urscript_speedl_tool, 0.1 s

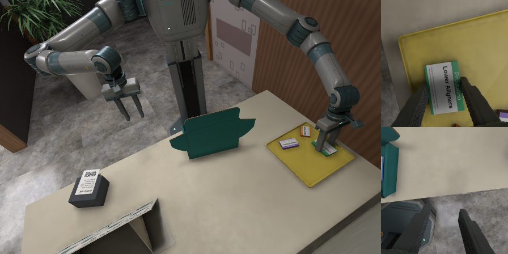R -314 542 577, 0 100 0, -98 0 -20, 50. L 496 771 504, 5 99 -12, -92 0 -38, 56. Base. Camera 790, -10 74 66, 99 14 0

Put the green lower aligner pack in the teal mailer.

speedl(in_tool([0.000, 0.000, 0.000, 0.00, 0.00, 0.00]), a=5) # right
rq_move(156) # right
speedl(in_tool([0.011, 0.001, -0.079, 0.00, 0.00, 0.00]), a=5) # left
rq_move(160) # left
set_base([0.000, 0.000, 0.00])
